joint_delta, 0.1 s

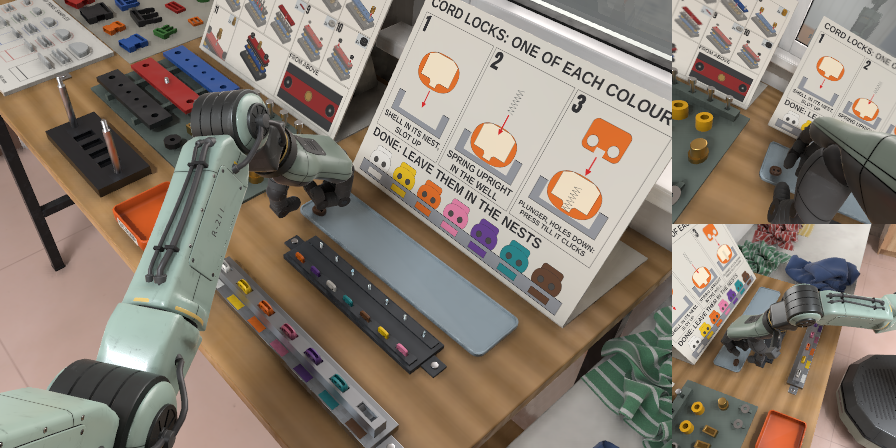R joints -16 33 78 -19 -78 44, 778 150 41, 7 13 -99, 89 -46 0, 12, tips 22 35 129, 23 78 131, 8 52 89, -13 49 80. Torso joints 585. Base. Camera 162 -255 713, 62 36 -70, 49 -87 -1

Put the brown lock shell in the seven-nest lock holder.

R514541423528541357499t500500500i500500500m500500500r500500499 B500500500
